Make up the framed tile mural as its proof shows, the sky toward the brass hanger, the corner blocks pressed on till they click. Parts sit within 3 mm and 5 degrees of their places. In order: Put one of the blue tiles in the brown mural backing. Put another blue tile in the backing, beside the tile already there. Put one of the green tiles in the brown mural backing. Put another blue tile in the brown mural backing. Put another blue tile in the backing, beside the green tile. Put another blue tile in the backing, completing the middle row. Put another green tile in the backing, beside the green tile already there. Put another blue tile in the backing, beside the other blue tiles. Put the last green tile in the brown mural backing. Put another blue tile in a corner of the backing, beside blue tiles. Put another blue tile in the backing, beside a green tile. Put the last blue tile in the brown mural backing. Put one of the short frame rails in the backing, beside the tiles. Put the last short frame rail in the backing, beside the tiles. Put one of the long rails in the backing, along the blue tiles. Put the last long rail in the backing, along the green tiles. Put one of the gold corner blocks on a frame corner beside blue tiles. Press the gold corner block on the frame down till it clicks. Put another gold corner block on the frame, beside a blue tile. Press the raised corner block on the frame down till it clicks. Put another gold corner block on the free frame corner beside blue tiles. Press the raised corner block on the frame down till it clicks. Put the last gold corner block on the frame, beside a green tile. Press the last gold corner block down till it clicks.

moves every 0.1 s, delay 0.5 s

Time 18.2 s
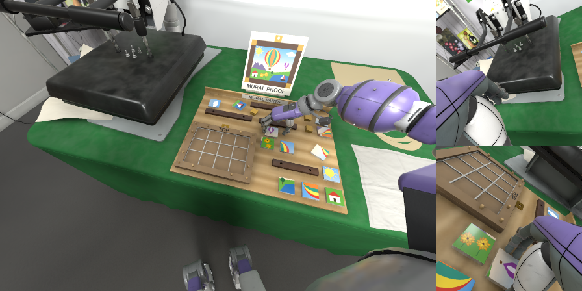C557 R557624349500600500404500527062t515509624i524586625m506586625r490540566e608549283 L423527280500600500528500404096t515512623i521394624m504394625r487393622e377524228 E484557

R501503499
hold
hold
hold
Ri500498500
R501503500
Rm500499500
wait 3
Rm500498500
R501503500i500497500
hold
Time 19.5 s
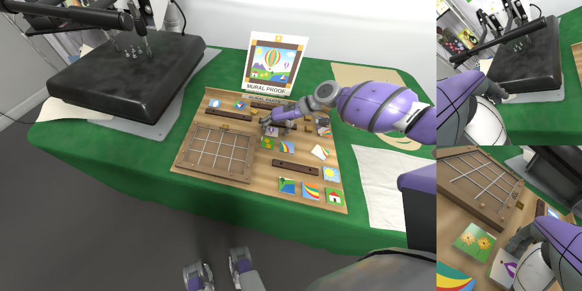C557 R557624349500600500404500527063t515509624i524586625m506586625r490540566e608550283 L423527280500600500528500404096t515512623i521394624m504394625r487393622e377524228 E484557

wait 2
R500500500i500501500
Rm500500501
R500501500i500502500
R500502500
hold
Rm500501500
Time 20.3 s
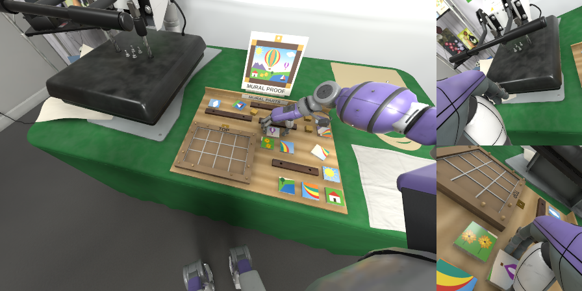C557 R557625349500600500404500527061t515509624i524585625m506585626r490540566e607550283 L423527280500600500528500404096t515512623i521394624m504394625r487393622e377524228 E484557

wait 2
Rt500505500i500495500m500495500
hold
Rt500505500i500495500
Rt500504500i500495500m500495500
Rt500504500i500495500m500495500
Rt500504500m500495500
Rt500504500i500499500m500495500
Rt500499500m500495500
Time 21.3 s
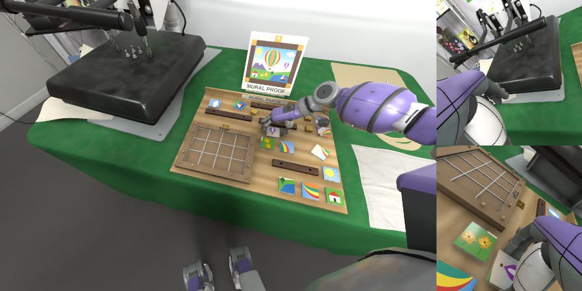C557 R557625349500600500404500527055t515512624i524581625m507583625r490540566e607550283 L423527280500600500528500404096t515512623i521394624m504394625r487393622e377524228 E484557

Rt500504500i500497500m500499500
Rt500509499i499495499m500497499r500500498
Rt501512498i499494499m500496499r500500497
hold
R500499500t501512498i499492499m500495499r500500497e501496501
R500493500t501511499r500500497
R500486500
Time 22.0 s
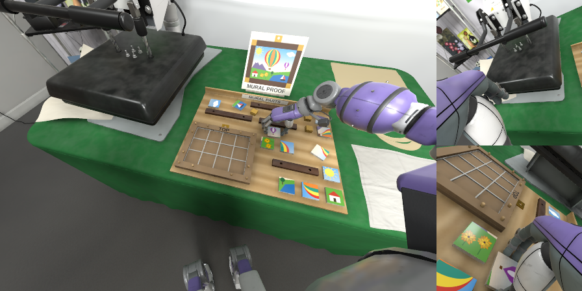C557 R557625349500600500404500527050t515513625i524578625m507580625r490540566e607550283 L423527280500600500528500404096t515512623i521394624m504394625r487393622e377524228 E484557

R499480499r500501497
R491479493
R477480483
R463485472r500501497
R453491465500499501500
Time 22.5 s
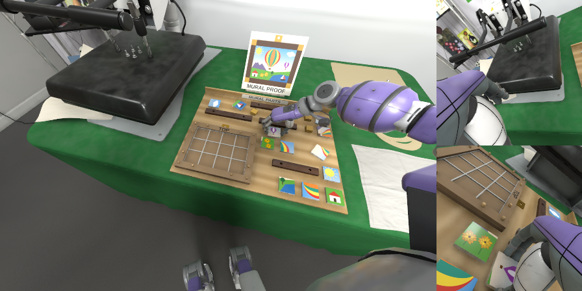C557 R557624349500600500404500527048t515515624i523577625m507579625r490541561e608548283 L423526280500600500528500404096t515512623i521394624m504394625r487393622e377524228 E484557

R448496461500498501500
R446499460
R452502465499499501500e492509508
R460504470499499501500
R473505480
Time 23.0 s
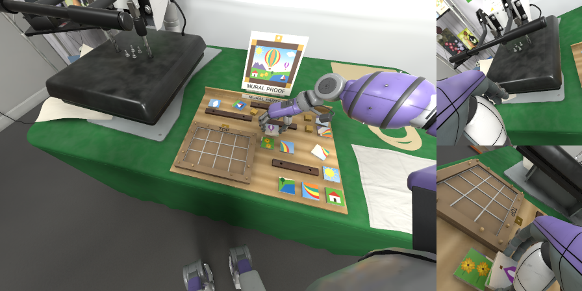C557 R546614341501600500404500527048t515515624i523577625m507578625r490542557e611543280 L423526280500600500528500404096t515512623i521394624m504394625r487393622e377524228 E484557

R488506491
R497507497
R500506500
R500505500
hold
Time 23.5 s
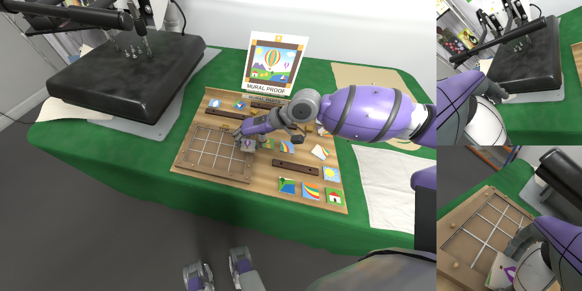C557 R523614323500600500403500524048t515515624i523577625m507578625r490542556e608548283 L423526280500600500528500404096t515512623i521394624m504394625r487393622e377524228 E484557

hold
hold
R500497500
R500494500
R500492500
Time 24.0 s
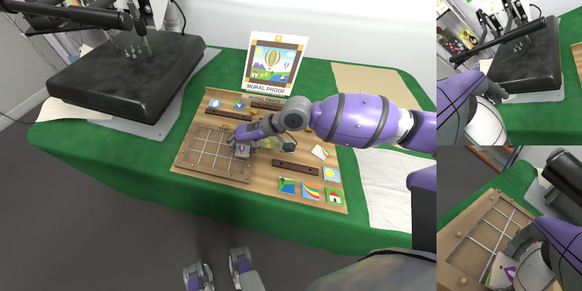C557 R521617322500600500403500524048t515515624i523577625m507578625r490542556e607550283 L423526280500600500528500404096t515512623i521394624m504394625r487393622e377524228 E484557

R500492500
R500493501
R500495501
R500499500
R500503499
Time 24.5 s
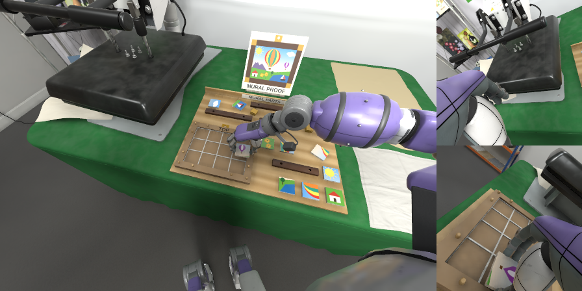C557 R521615322499600500403500524048t515515624i523577625m507578625r490542556e607549283 L423526280500600500528500404096t515512623i521394624m504394625r487393622e377524228 E484557

R500506500
R500508500
R500508500
R500506500
R500503500
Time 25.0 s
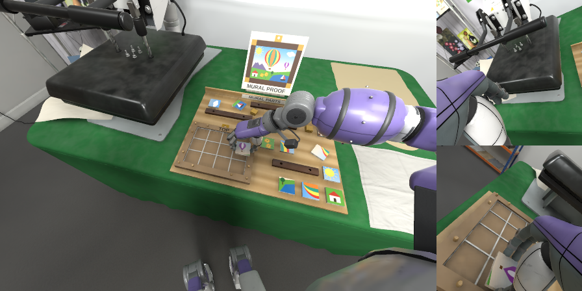C557 R521614322499600500403500524048t515515624i523577625m507578625r490542556e608548283 L423526280500600500528500404096t515512623i521394624m504394625r487393622e377524228 E484557

hold
hold
R500500500
hold
R500497500
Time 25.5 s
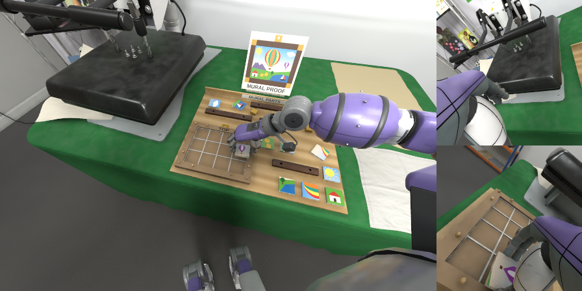C557 R521617322499600500403500524048t515515624i523577625m507578625r490542556e607550283 L423526280500600500528500404096t515512623i521394624m504394625r487393622e377524228 E484557

R500495500
R500493500
R500492500
R500492501t500512499i500493500m499496500r500501500
R500494501
R500499500
R500503499
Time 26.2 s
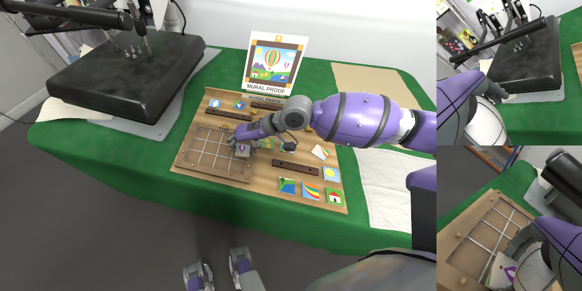C557 R521616322499600500403500524048t515515624i523577625m507578625r490542556e607549283 L423526280500600500528500404096t515512623i521394624m504394625r487393622e377524228 E484557

R500506499
R500507500
R500507500
R500507500
hold
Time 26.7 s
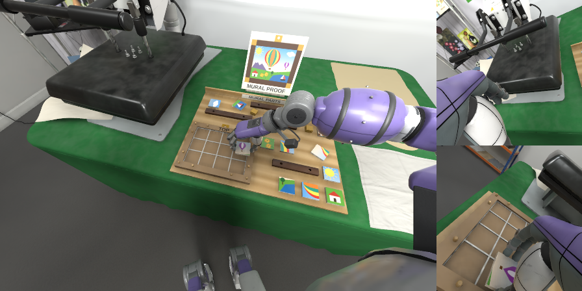C557 R521614322499600500403500524048t514515624i524577626m506579626r490543556e608548283 L423526280500600500528500404096t515512623i521394624m504394625r487393622e377524228 E484557

hold
hold
hold
R500497500
R500495500t502512499m500495499
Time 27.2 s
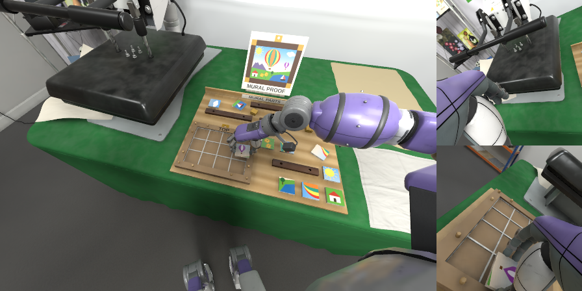C557 R521617322500600500403500524048t514515624i524577626m506579626r490543556e607550283 L423526280500600500528500404096t515512623i521394624m504394625r487393622e377524228 E484557

R500493501
R500492501
R500493501
R500495500
R500499500
R500503500
R500506500
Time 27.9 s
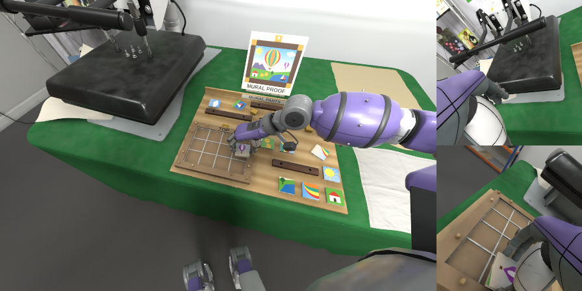C557 R521615322499600500403500524048t515515625i524577626m506578626r490543556e608549283 L423526280500600500528500404096t515512623i521394624m504394625r487393622e377524228 E484557

R500507500
R500507500
R500507500
hold
R500501500
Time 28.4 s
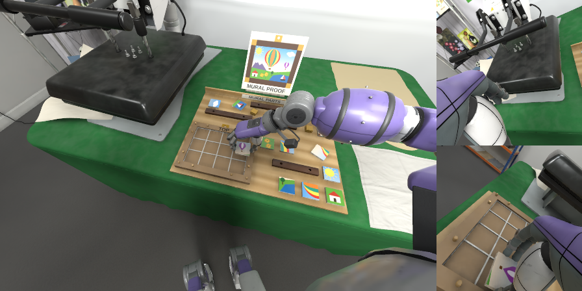C557 R521614322499600500403500524048t515515625i524577626m506578626r490543556e607549283 L423526280500600500528500404096t515512623i521394624m504394625r487393622e377524228 E484557

hold
hold
R500497500
R500495500
R500493500
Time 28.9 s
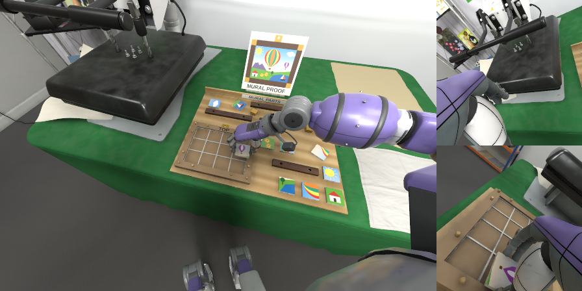C557 R521617322499600500403500524048t515515625i524577626m506578626r490543556e607550283 L423526280500600500528500404096t515512623i521394624m504394625r487393622e377524228 E484557

R500492500
R500493500
R500495500
R500499500
R500502500
R500506500
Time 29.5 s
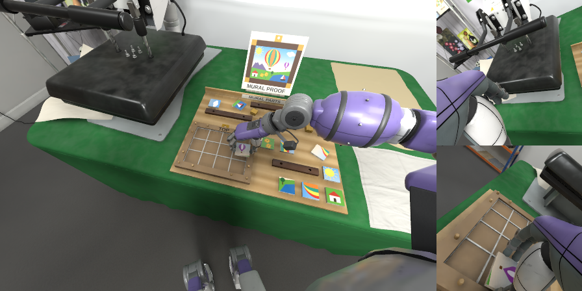C557 R521615322499600500403499524048t515515625i524577626m506578626r490543556e607549283 L423526280500600500528500404096t515512623i521394624m504394625r487393622e377524228 E484557

R500507500
R500507500
R500506500
R500504500
hold
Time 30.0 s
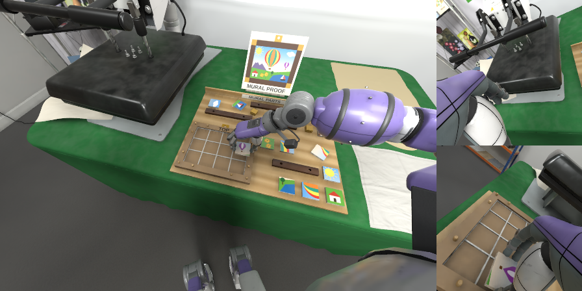C557 R521614322499600500403500524048t515515625i524577626m506578626r490543556e607549283 L423526280500600500528500404096t515512623i521394624m504394625r487393622e377524228 E484557

hold
R500500500
hold
R497502500500503500500
R494505500500505500500e497502503
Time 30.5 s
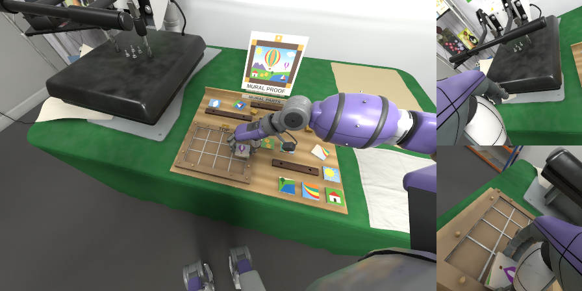C557 R521617322500600500403500524048t515515625i524577626m506578626r490543556e607550283 L423526280500600500528500404096t515512623i521394624m504394625r487393622e377524228 E484557

R495507500500504500500
R498507500
R500504500
hold
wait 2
R500500500
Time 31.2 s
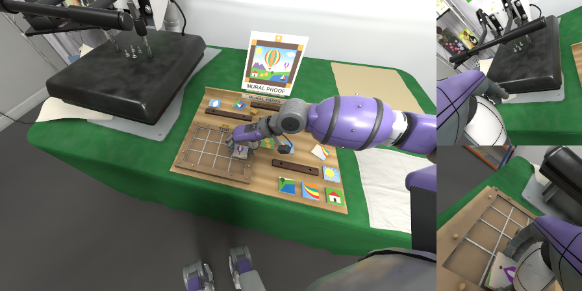C557 R519619322500600500404500529048t515515625i524577626m506578626r490543556e606551284 L423526280500600500528500404096t515512623i521394624m504394625r487393622e377524228 E484557

hold
hold
R500500500500501500500
hold
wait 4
Rt500506499i500496499m500498499
